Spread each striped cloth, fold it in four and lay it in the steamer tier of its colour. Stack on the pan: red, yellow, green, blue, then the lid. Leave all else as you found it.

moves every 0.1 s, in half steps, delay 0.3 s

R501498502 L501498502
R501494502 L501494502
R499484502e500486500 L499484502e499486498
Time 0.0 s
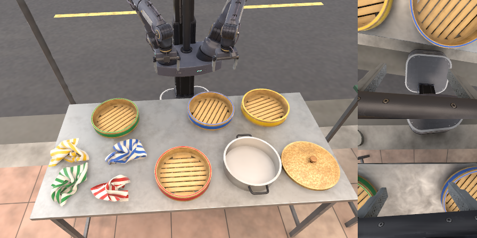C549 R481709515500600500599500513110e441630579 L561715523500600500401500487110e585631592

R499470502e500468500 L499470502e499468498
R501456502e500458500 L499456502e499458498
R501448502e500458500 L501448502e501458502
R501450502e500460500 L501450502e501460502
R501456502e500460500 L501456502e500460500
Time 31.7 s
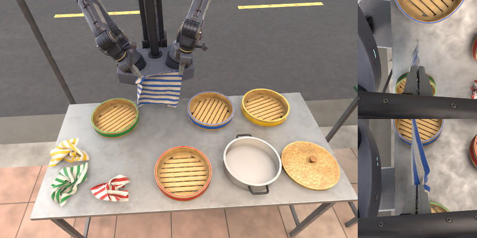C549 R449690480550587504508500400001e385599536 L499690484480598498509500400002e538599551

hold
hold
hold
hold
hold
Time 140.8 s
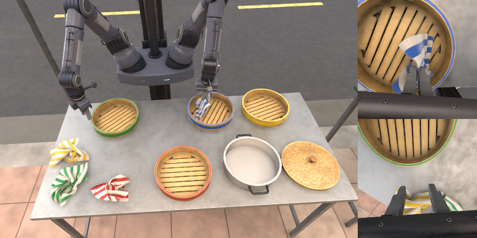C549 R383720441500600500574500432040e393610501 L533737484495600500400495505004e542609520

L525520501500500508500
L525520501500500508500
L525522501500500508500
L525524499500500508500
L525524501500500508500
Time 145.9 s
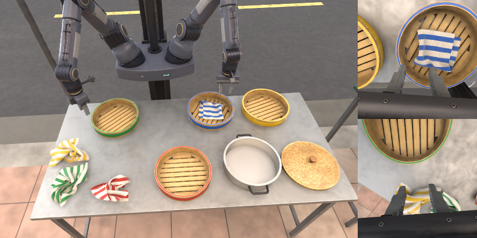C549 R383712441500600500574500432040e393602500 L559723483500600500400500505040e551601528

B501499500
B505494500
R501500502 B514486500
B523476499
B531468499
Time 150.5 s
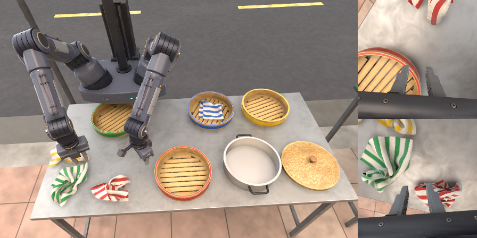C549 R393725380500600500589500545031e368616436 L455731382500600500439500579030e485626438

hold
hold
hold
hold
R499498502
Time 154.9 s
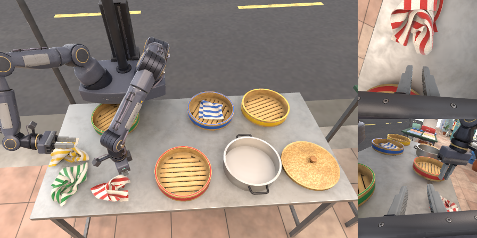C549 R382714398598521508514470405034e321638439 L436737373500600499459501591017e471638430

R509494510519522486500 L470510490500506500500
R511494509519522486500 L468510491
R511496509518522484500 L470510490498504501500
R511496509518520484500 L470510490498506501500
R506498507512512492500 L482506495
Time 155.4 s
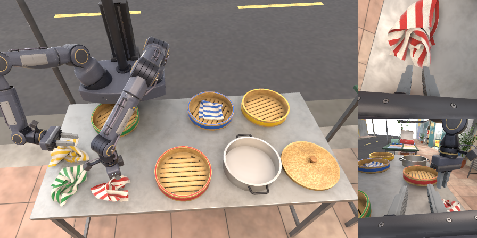C549 R384713400599507489490488401034e316640443 L427740369501600500464500593014e464645427

hold
L502498501
hold
hold
hold
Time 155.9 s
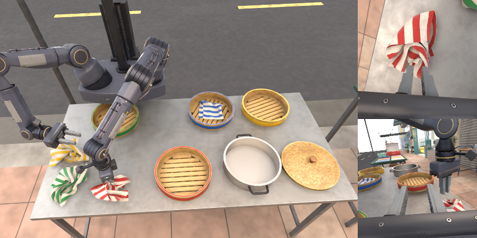C549 R385713401597500478478500403034e314641444 L422742367500600500466501594014e460648427

R503498503
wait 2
R503498503
hold
R502498501
L502506501
L502518499
L502524499
L502526501502502501500
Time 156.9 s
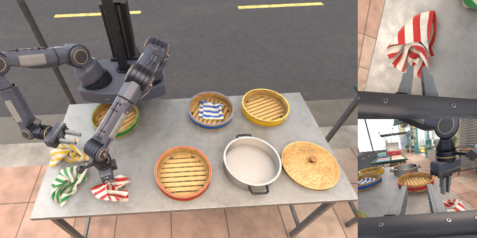C549 R385713402598501478478500402034e314641444 L422742367500600499466501594014e460649427

L502524501
L502520501
L502520501
L502518501
L501518504
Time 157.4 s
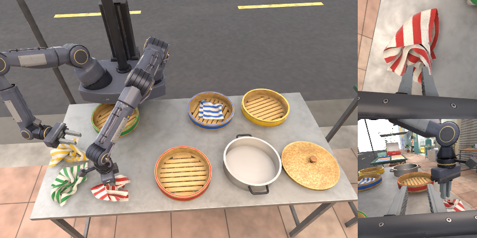C549 R385713401598501478478500402034e314641444 L422749367500600501467499594014e459654425

L501514502
L501510502
hold
hold
hold
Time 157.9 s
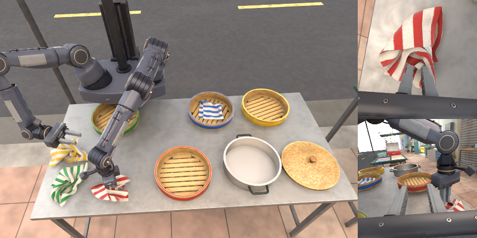C549 R385713401598501478478500402034e314641444 L422754367500600501467499594014e458657425

hold
L501502502
L502506501498498501500
L502506501
L501504504
L501504504
hold
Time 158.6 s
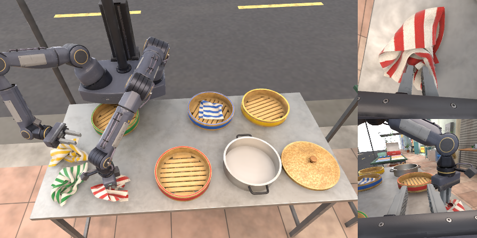C549 R385713401598501478478500402034e314641444 L422755367500600500467500594014e458658425

hold
hold
L501498502500500500493
L501498502500500500493
L501498502500500500486
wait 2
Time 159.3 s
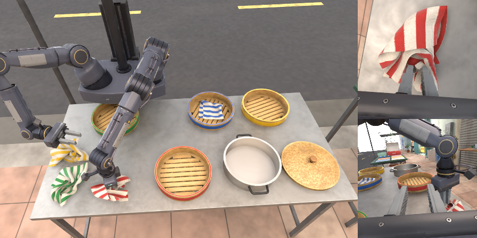C549 R385713401598501478478500402034e314641444 L422756367500600500466500594014e458658425

hold
hold
hold
hold
hold
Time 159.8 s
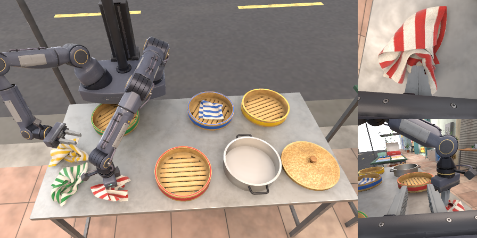C549 R385713401598501478478500402034e314641444 L422756367500600500466500594000e458658425

L504478505
L504458507
L504452507
L503454510
L505452509
L505454509e514474506
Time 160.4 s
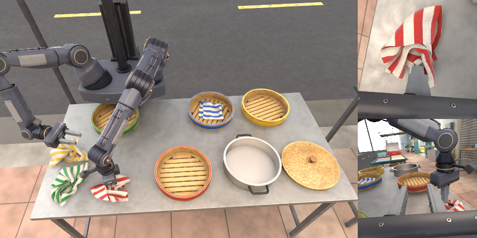C549 R385713402598501478478500402034e314641444 L422749367500600500466500594000e460653426

L504454507
L504456507
L502472506
hold
hold
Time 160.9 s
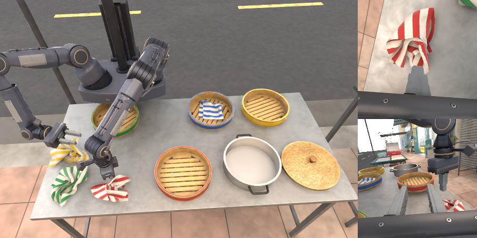C549 R385713401598501478478500402034e314641444 L423737369500600500466500594000e463644428

hold
L500508500500496500515
L498516499500494500531
L496520499500492500500
L496520499498490501540
L498522499498490501527
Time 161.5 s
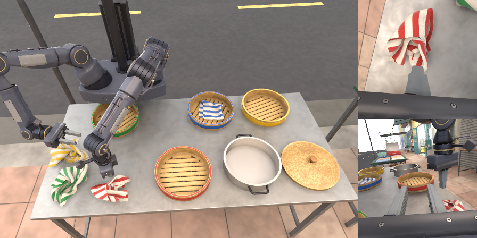C549 R385713402598501478478500402034e314641444 L423737369500600500465500594000e462645428

L500522500500492500500
L501524502
L501524502
L502524501
L502524501
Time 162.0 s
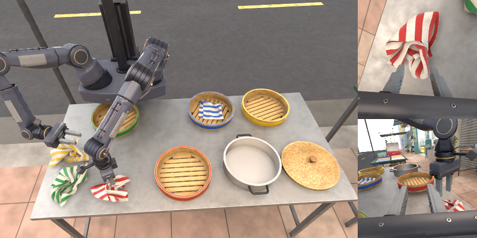C549 R385713401598501478478500402034e314641444 L421744368500600500457500591046e460649427

L501526502
L501528502
L503528503
L502526501
L501516502
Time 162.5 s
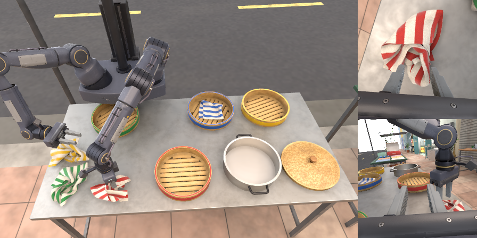C549 R385713401598501478478500402034e314641444 L421751368500600500457500591046e459654425

hold
hold
hold
hold
L502498501500500500490
L502498501500500500490
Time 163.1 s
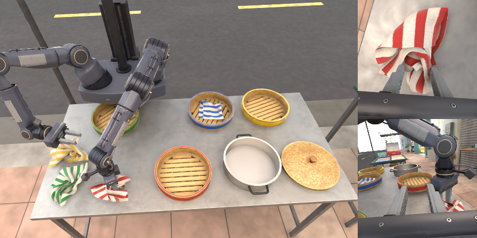C549 R385713401598501478478500402034e314641444 L421756368500600500457500591046e458657425

L501498504500500500490
L501498504500500500490
L501498502500500500490
L502498501498500501490
L502498501498500501487
L502498501
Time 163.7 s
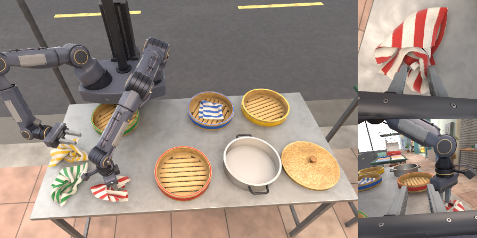C549 R385713401598501478478500402034e314641444 L421756368500600500457500590036e458657425

hold
hold
L501498502500500500490
L501498502500500500490
L501498504500500500494
L503498503500500500494
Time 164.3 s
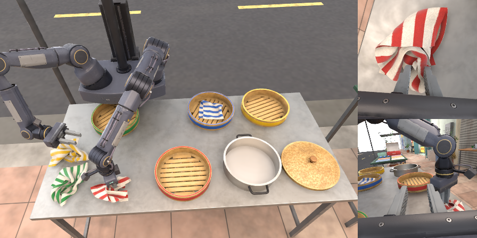C549 R385713401598501478478500402034e314641444 L421756368500600499457501590016e458657425

L502498501500500500495
hold
hold
hold
hold
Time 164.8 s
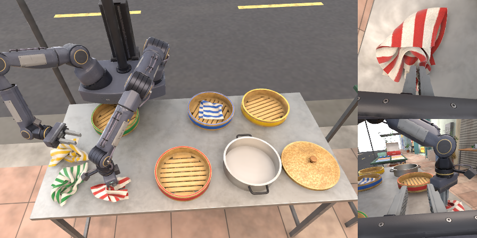C549 R385713401598501478478500402034e314641444 L421756368500600500457500590004e458657425

hold
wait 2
L503480503
L503460503
L502448506501500502500
L503448510
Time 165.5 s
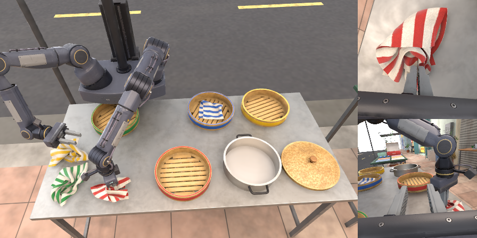C549 R385713401598501478478500402034e314641444 L421754368500600500457500590002e459655425

L505448509
L505444509
L505440511
L505440511
L506434513
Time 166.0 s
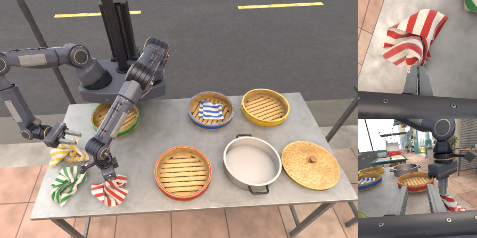C549 R385713401598501478478500402034e314641444 L422740370500600500457500590002e461645428

L506428515
L509422518
L512418521
L513416523
L512414526e524456526
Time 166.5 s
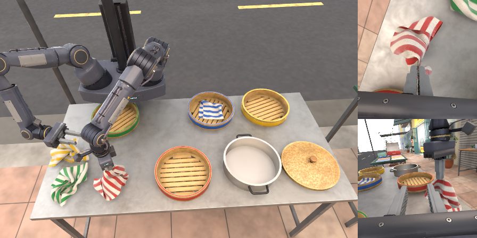C549 R385713401598500478478500402034e314641444 L423722373500600500457500590002e465632433

L514418527
L517420529
L515426529
L517430529
L519436530500504500500
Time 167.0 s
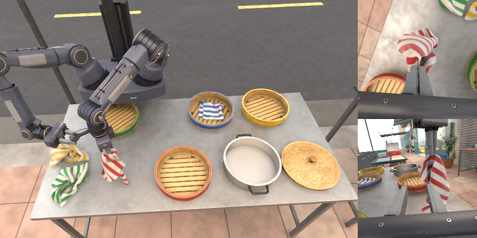C549 R385713401598501478478500402034e314641444 L427699380499600500457500590002e471618441

L520442532500506500500
L520444534500508500500
L523446535500510500500
L528452538502510499500
L530454539502510499500
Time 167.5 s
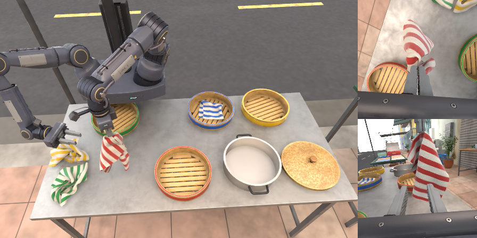C549 R385713401598501478478500402034e314641444 L431682388499600499461500592002e477608451

L530456539500508500500
L528462538500508500500
L518476526
hold
hold
